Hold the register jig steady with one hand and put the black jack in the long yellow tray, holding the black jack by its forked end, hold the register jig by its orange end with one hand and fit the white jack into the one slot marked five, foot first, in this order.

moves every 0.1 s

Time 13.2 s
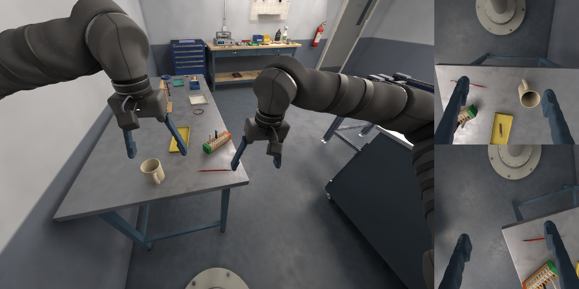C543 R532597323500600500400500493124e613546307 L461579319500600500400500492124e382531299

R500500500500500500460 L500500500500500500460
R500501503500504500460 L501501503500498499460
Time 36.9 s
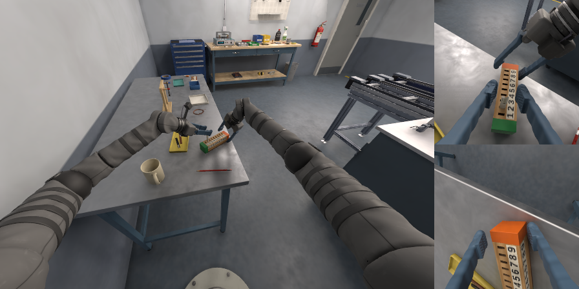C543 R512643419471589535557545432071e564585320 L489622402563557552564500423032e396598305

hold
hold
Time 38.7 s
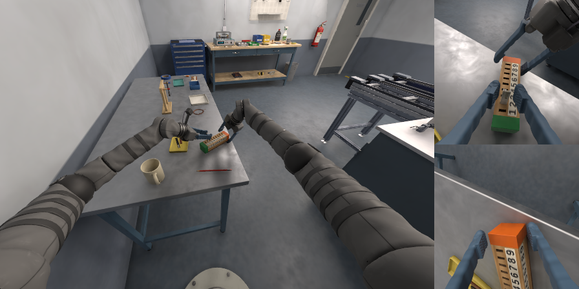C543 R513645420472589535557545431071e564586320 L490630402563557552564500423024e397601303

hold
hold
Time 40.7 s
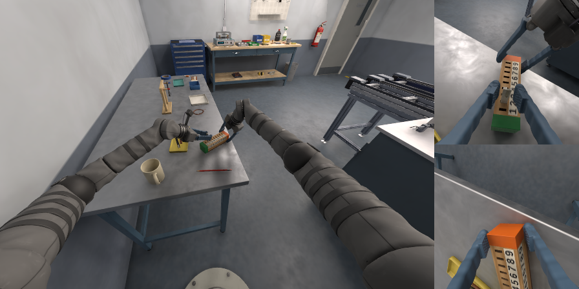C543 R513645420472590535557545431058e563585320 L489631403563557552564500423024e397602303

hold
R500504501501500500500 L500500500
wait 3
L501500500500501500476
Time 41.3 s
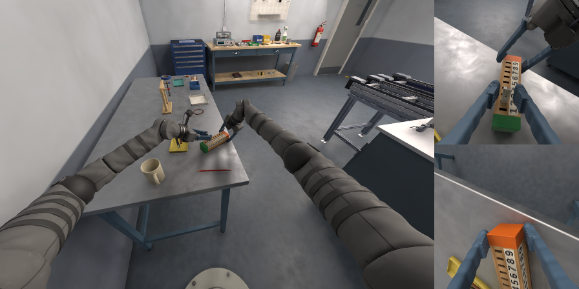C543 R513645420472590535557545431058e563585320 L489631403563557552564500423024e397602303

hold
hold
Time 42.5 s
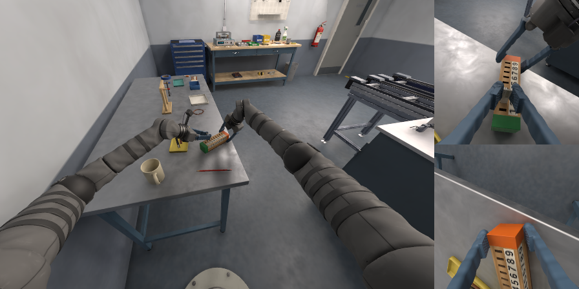C543 R513645420472589535557545431058e564585320 L490630402563557552563500423012e397601303

L500488500
hold
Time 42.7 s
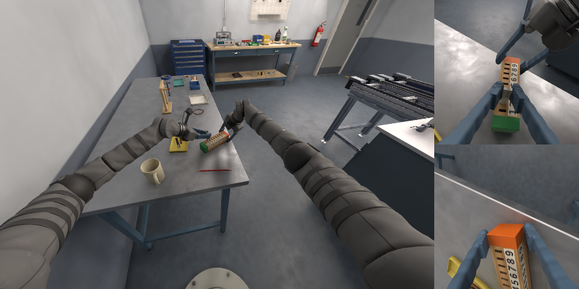C543 R513645420472589535557545431058e564585320 L490629402563557552563500423012e396601304

L500495500
hold
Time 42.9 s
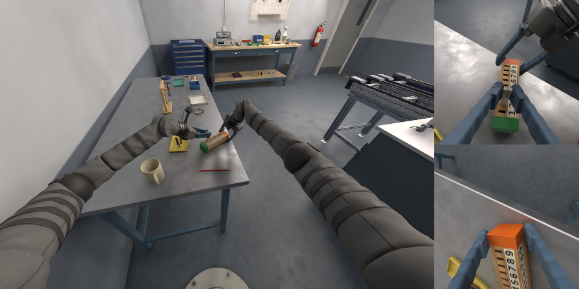C543 R513645420472589535557545431058e564585320 L490627402563557552563500423012e396600304

hold
L500495501
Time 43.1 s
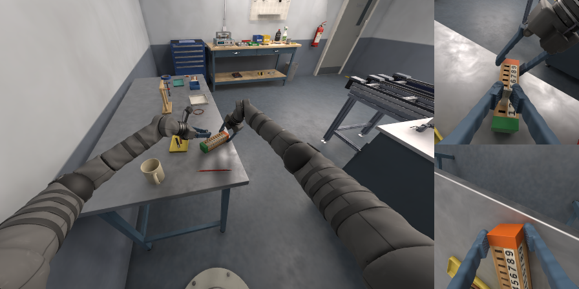C543 R513645420472589535557545431058e564585320 L490627402563557552563500423012e396600304

L500489501
L500483501
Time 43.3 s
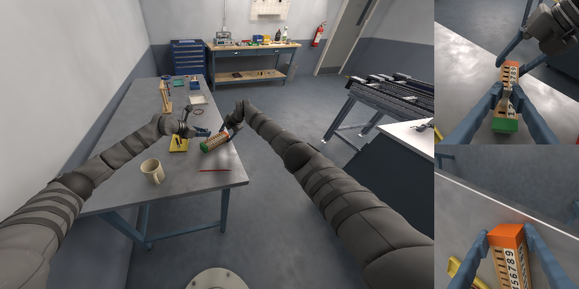C543 R513645420472589535557545431058e564585320 L490625402563557552563500423012e396599304

L500482500
L500482500
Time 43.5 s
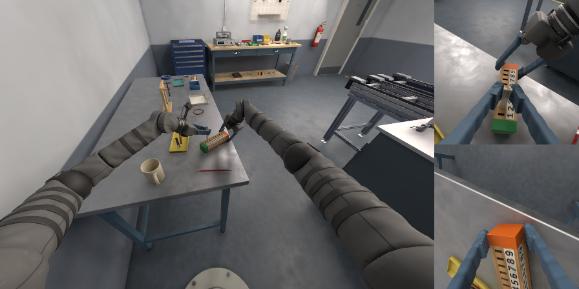C543 R513645420472589535557545431058e564585320 L490622402563557552563500423012e396598305

L500484501
L503487503
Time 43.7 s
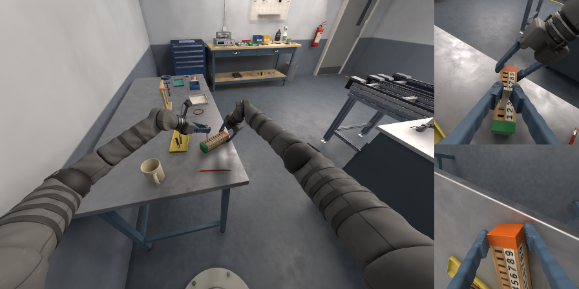C543 R513645420472589535557545431058e564585320 L490619403563557552563500423012e395596306

L506491505
L511495509
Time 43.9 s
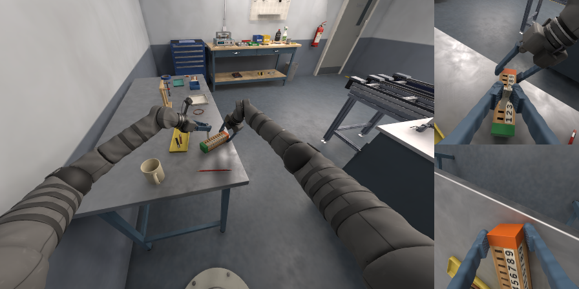C543 R513645420472589535557545431058e564585320 L491617403564557552563500423012e396595307

L514499512
L516503514
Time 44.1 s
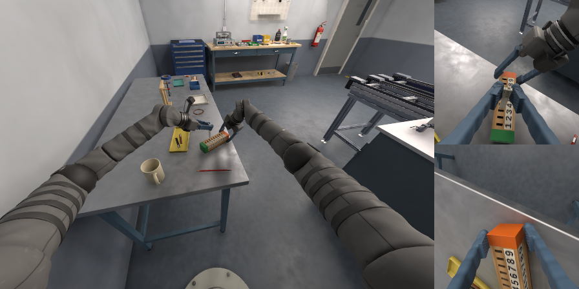C543 R513645420472589535557545431058e564585320 L493617406564557552563500422012e399595308

L516505514
L513507511500499500500
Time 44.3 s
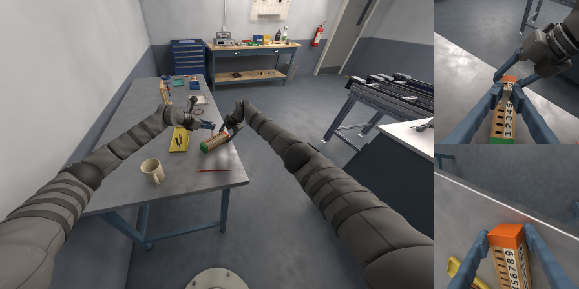C543 R513645420472589535557545431058e563585320 L496618408564557552563500422012e402595310

L510507508
L506506505
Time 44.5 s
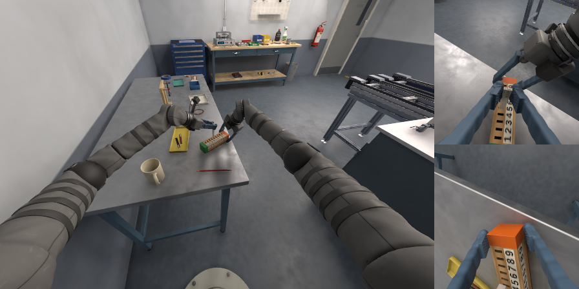C543 R513645420472589535557545431058e563585320 L498619409563557552564500423012e404595311

hold
hold
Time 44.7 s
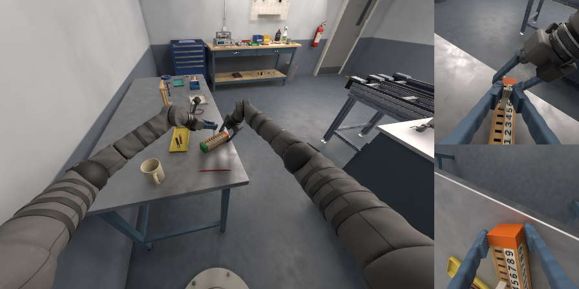C543 R513645420472589535557545431058e563585320 L498620410563557552564500423012e405595311

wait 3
L499502501
L499503501
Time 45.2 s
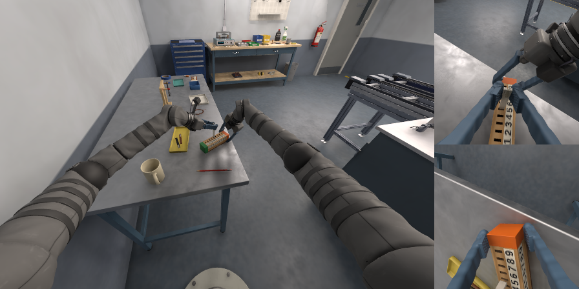C543 R513645420472589535557545431058e564585320 L498620410563557552564500423012e405595311

L499505501
L500506500
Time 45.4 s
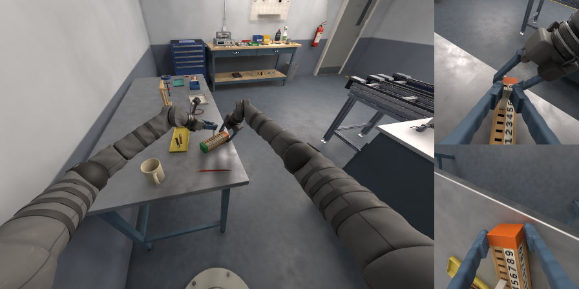C543 R513645420472589535557545431058e564585320 L498621410563557552564500423012e405596311

L500507500
L500507500
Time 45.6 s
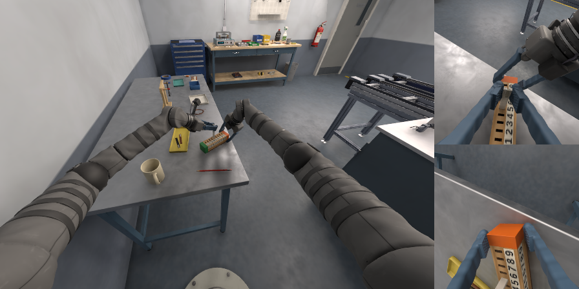C543 R513645420472589535557545431058e564585320 L498622410563557552564500423012e406596311

L500506500
L500506500
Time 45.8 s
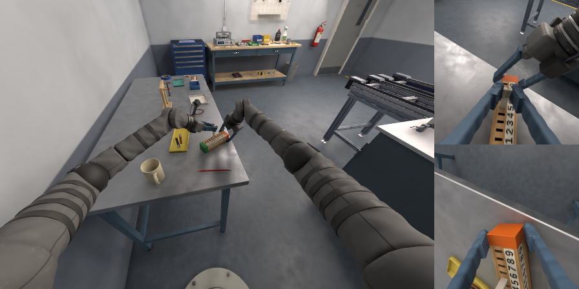C543 R513645420472589535557545431058e564585320 L498623410563557552564500423012e406597311

L500506500
L500507501
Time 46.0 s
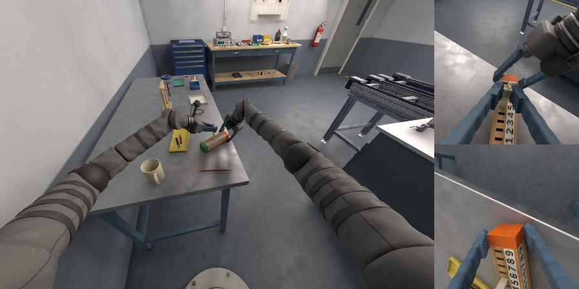C543 R513645420472589535557545431058e564585320 L498624410563557552564500423012e406597311

L500507501
L500507501
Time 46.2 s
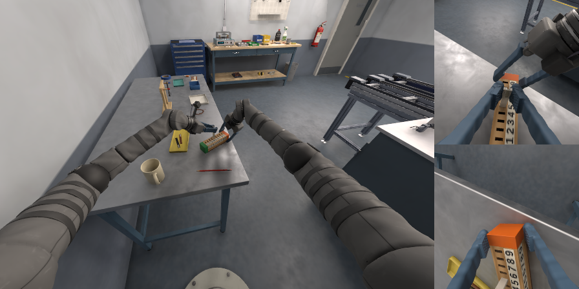C543 R513645420472589535557545431058e564585320 L498625410563557552564500423012e406598310

L500507500
L500507500
